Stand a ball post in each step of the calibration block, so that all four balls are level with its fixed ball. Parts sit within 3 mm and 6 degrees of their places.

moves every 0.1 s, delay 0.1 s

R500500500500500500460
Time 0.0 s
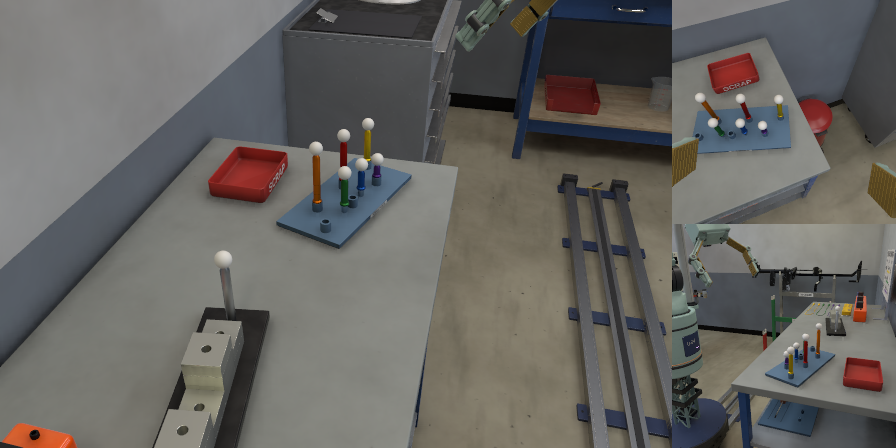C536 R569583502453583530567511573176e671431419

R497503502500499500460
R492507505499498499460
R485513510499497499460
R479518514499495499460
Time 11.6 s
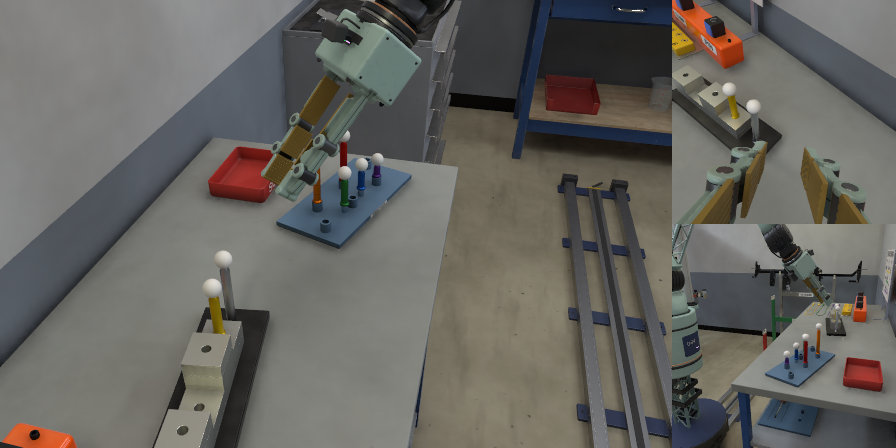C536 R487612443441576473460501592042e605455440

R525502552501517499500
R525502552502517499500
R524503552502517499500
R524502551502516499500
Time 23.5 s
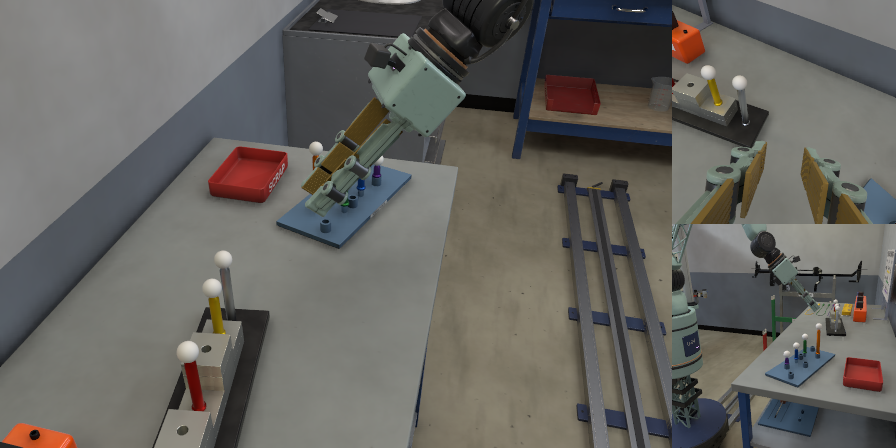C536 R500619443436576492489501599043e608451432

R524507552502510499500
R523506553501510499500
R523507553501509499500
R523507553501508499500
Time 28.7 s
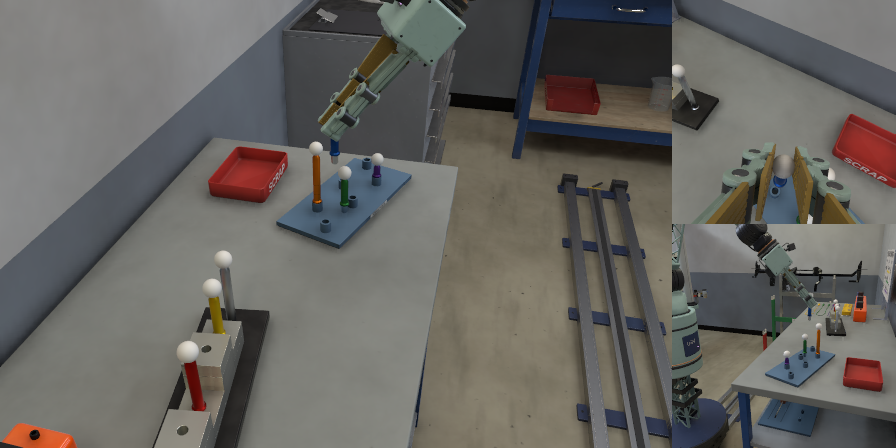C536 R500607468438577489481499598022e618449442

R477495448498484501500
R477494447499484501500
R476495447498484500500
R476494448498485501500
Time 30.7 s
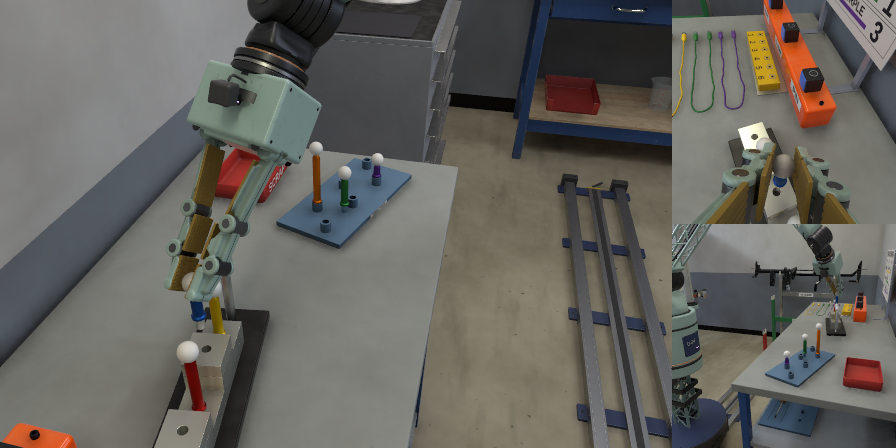C536 R461615383463576447418500557022e578471418

hold
hold
R500509499
R501516499
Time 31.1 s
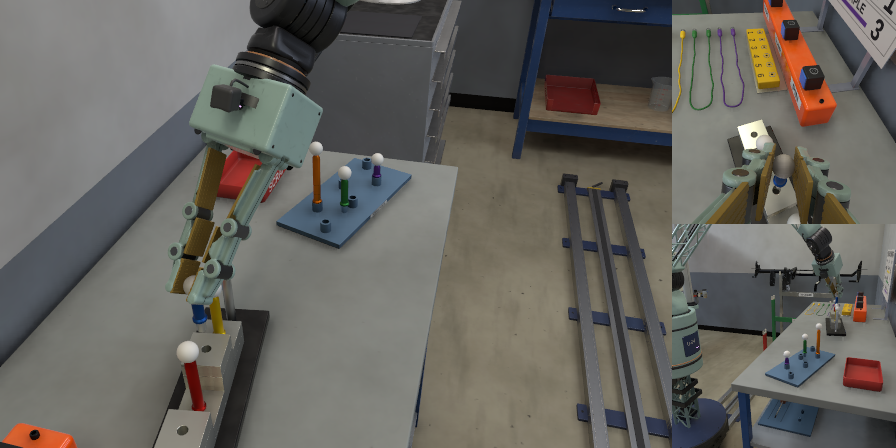C536 R461615383463577447418500557022e578470418

R500521499
R501518500
R501516501
R501514501
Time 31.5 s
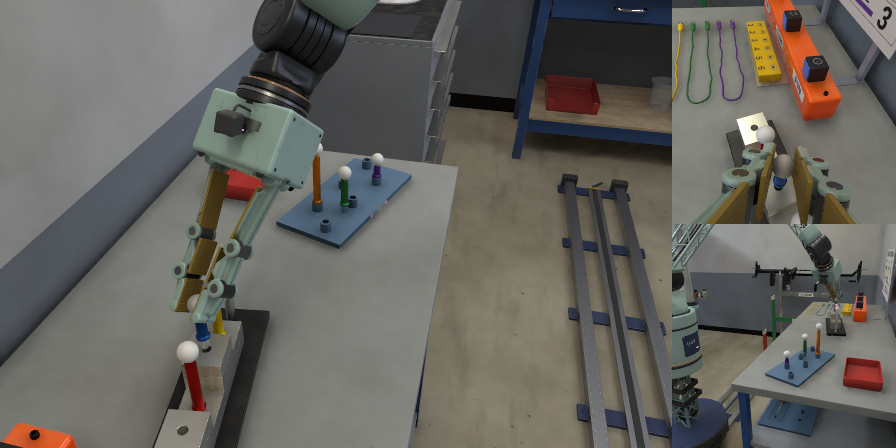C536 R461624383464577447418500557022e574474418

R500512500
R500511500
R500507500
hold
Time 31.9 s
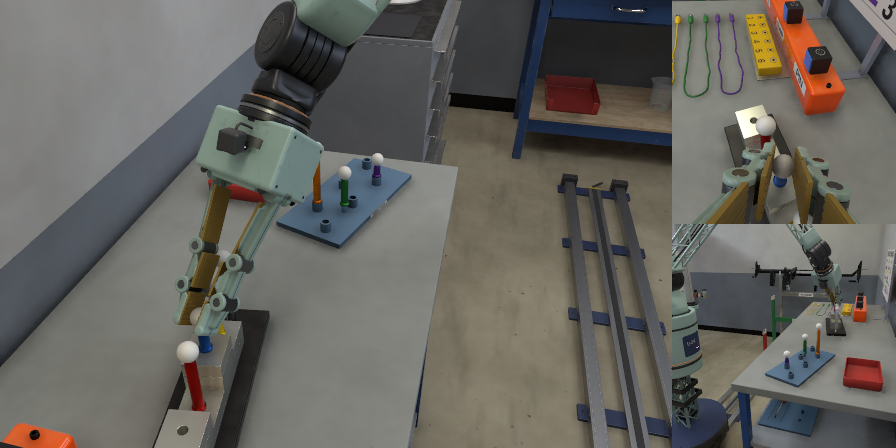C536 R461628383463577447418500557022e572476419

hold
R500501500500500500520
hold
hold
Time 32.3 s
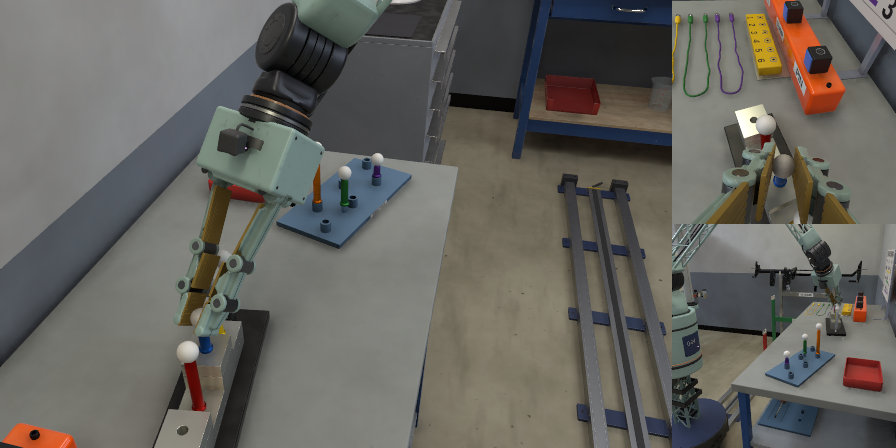C536 R461628383463576447418500557022e572476419

hold
hold
hold
hold
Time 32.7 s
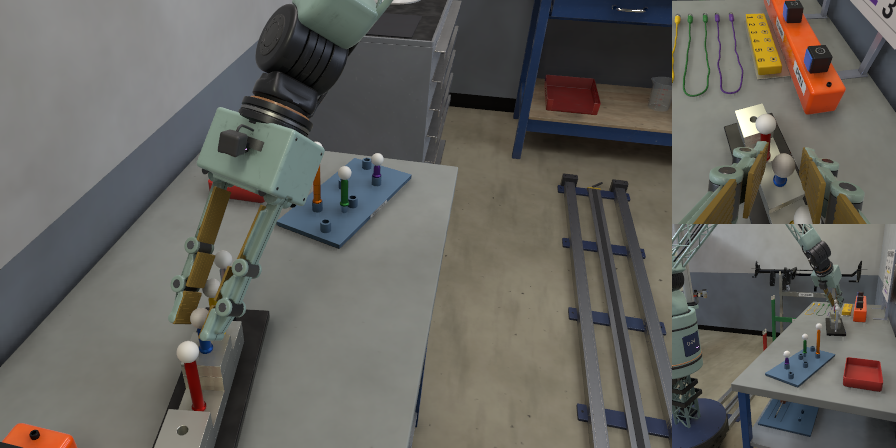C536 R461628383463577447418500557042e572477419

hold
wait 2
R502492502
R504483506
R509472515500503500500
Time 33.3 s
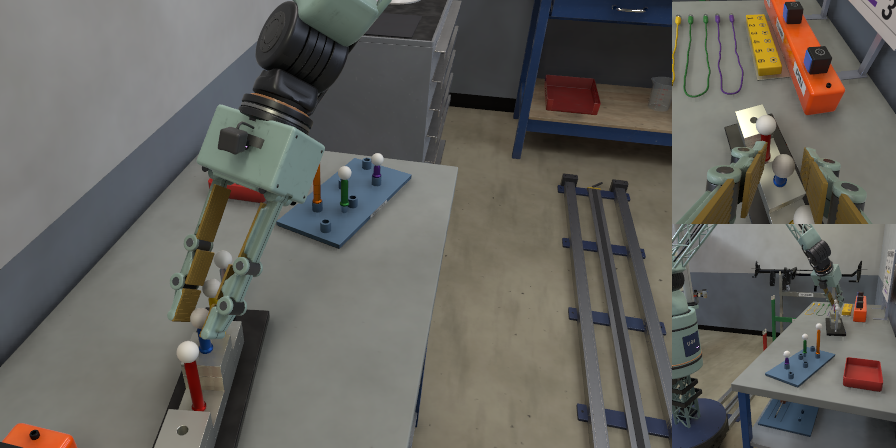C536 R462625384463576447418500557042e574475419

R514469524500506499500
R521473536500509499500
R525483546500511500500
R527494551500513500500
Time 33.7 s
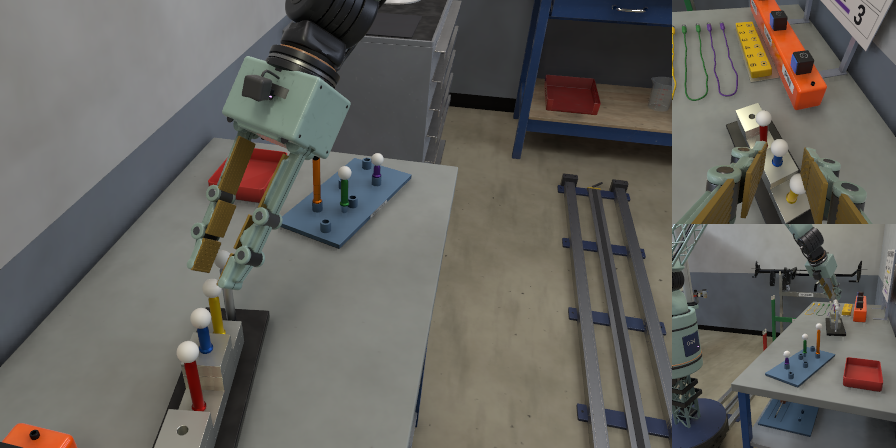C536 R470614397457576452425500567042e586464424

R528500552500514499500
R528504552501515499500
R528506553501517499500
R529506553501518498500
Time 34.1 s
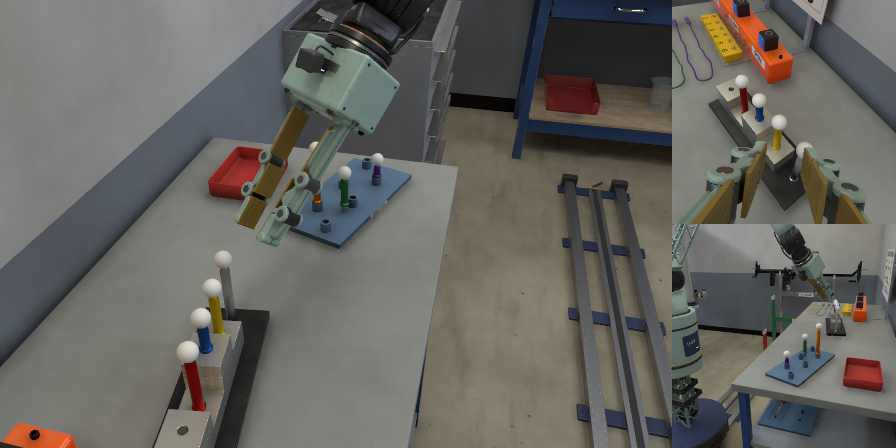C536 R481615419447575462442500581042e597458431

R528506552501518498500
R528506552501519498500
R528506553501519499500
R528507553502519499500
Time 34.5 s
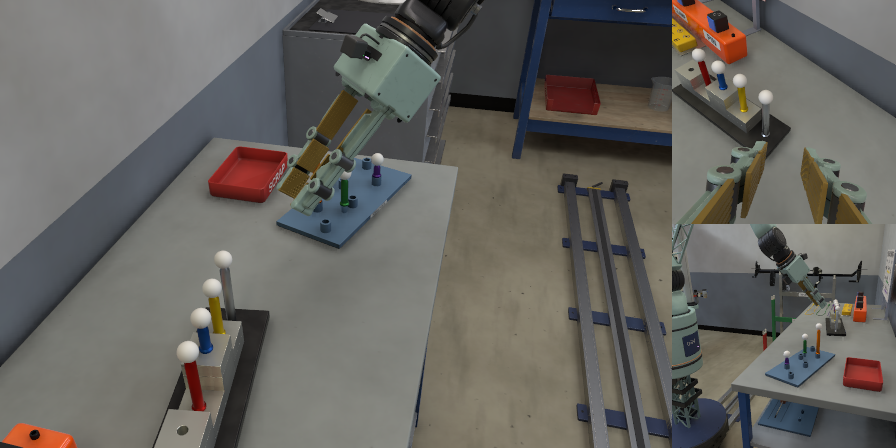C536 R493617440439575476464501593042e605454437

R528506553502518498500
R528506552502517498500
R528506553501517498500
R528506553501516499500
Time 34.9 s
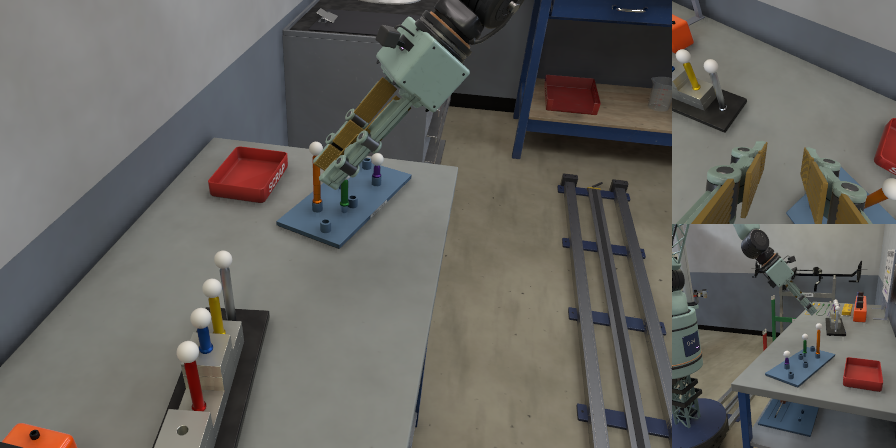C536 R505619461436576491487501599042e612452443

R527507553502515499500
R524509550502512499500
R519511545502510499500
R511513534501507498500
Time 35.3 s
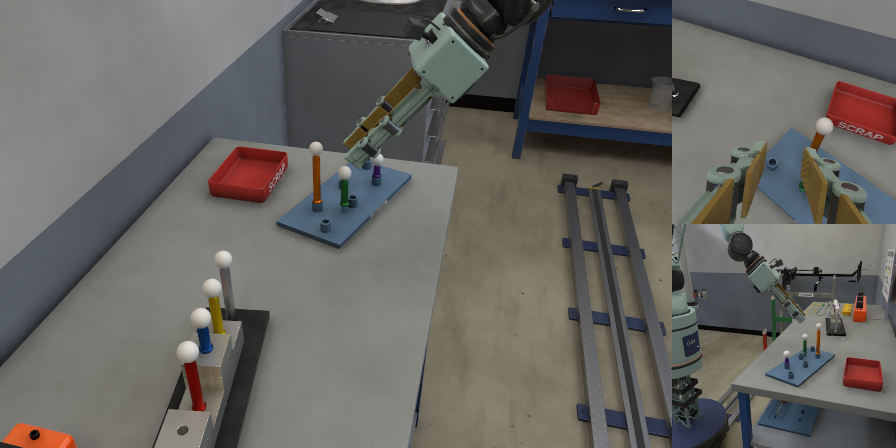C536 R515622481435576502504501600042e615453451

R504512521
R499508510502502499500
hold
hold
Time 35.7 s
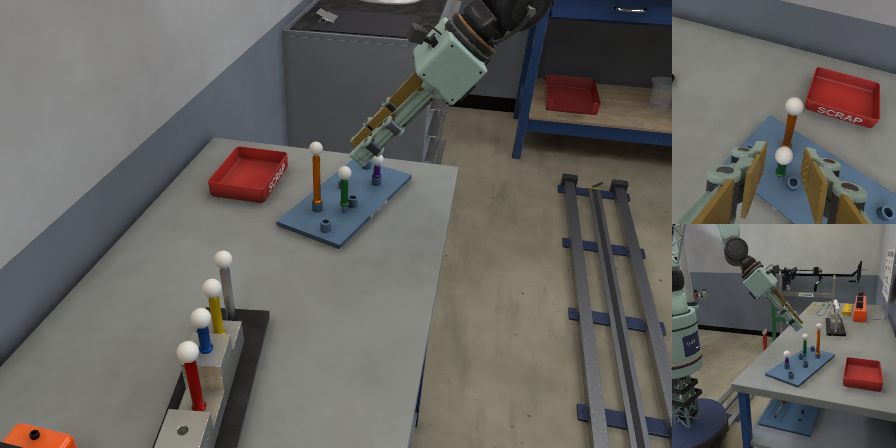C536 R516626487436576504507500600042e613455454

hold
R496505500
R493510500
R488518501
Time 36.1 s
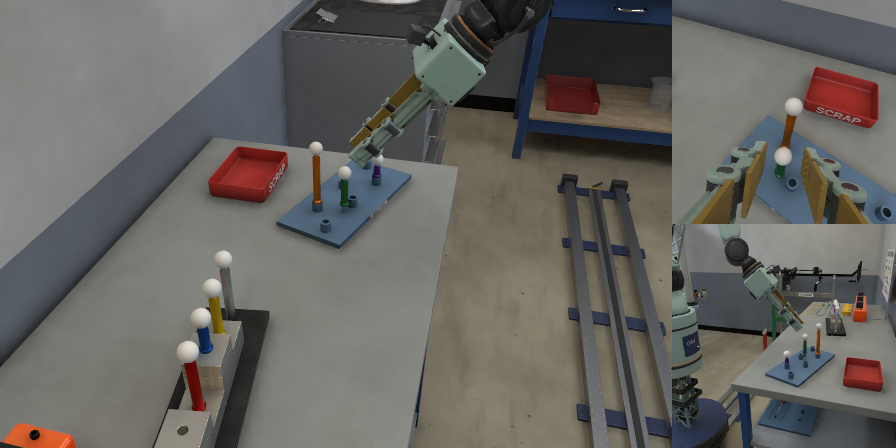C536 R515627487436577505507500600042e611456455

R486520501
R486520501
R489516501
R492512501
